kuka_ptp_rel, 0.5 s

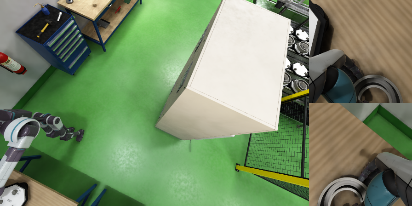R joints 70 55 -61 88 71 -78 122, 756 -348 54, 15 66 -73, 4 -74 -67, 58, tips 21 23 153, 30 101 155, 5 101 155. L joints 106 -1 -117 62 103 -56 131, 781 -237 56, -13 -67 -73, -33 -67 67, 58, tips 22 -22 153, 30 -100 155, 5 -101 155. Torso joints 522. Base. Camera -66 1222 1769, -32 3 -95, -21 97 11

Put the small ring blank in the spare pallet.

R: PTP_REL {A1 1.26, A2 0.93, A3 1.09, A4 2.38, A5 0.69, A6 -2.63, A7 1.25}
R: GRIP(45.2)
R: SET_index({index_x 0.1, index_y -7.9, index_z -1.7})
R: SET_middle({middle_x 0.2, middle_y -8.0, middle_z -2.0})
L: PTP_REL {A1 2.23, A2 1.20, A3 1.23, A4 3.02, A5 -0.14, A6 -1.40, A7 1.64}
L: GRIP(44.9)
L: SET_index({index_x 0.5, index_y 7.9, index_z -2.3})
L: SET_middle({middle_x 0.0, middle_y 8.2, middle_z -3.0})
SET_torso({t1 0.9})
SET_base({forward 0.3, left -0.2, turn_left 0.00})
